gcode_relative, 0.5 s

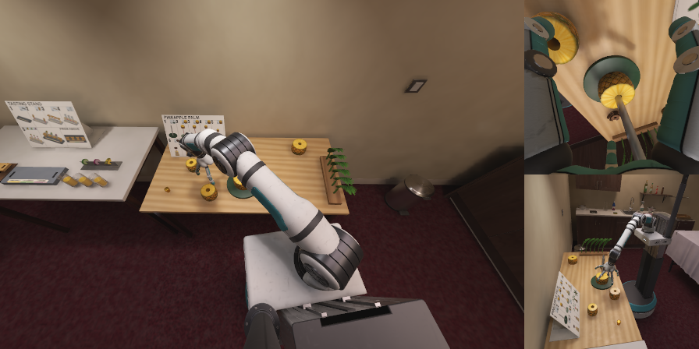R 644 361 967, 12 -25 -96, 17 -95 27, 158, tips 0 -105 137, 100 -33 137, 65 89 134, -65 89 134, -99 -32 137. Base. Camera 13 180 1785, 55 -8 -83, -14 -99 0

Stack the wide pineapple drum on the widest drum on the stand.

G91 G1 X95.0 Y-42.1 Z48.5 A2.5 B-7.5 C7.6 S158.1
M100 (thumb) 0.0 -1.0 -1.5
M100 (index) 1.1 -0.6 -1.2
M100 (middle) -4.7 -4.3 3.9
M100 (ring) 6.0 -9.2 6.0
M100 (little) -1.1 -0.5 -1.1
